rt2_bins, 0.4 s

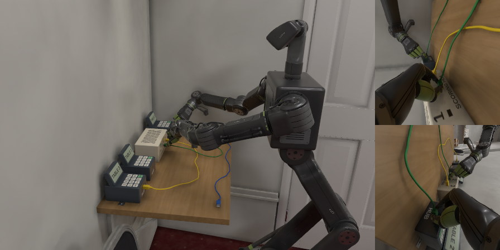R 540 -487 51, 70 3 -71, -7 100 -2, 4, tips 16 34 125, 15 63 126, 7 43 72, -10 40 65, -22 40 58. L 548 -243 54, 67 -18 -72, 26 97 0, 0, tips 20 -44 121, 15 -67 125, 7 -45 63, -10 -43 56, -22 -41 51. Base. Camera 297 1283 757, 9 -93 -36, -99 -10 1

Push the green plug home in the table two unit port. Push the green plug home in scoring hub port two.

0 128 128 128 128 128 128 251 128 128 128 128 128 128 128 128 128 128 128 128 128 128 128 128 129 128 128 128 128 255 131 125 125 127 126 131 128 128 128 128 128 128 128 128 128 128 128 128
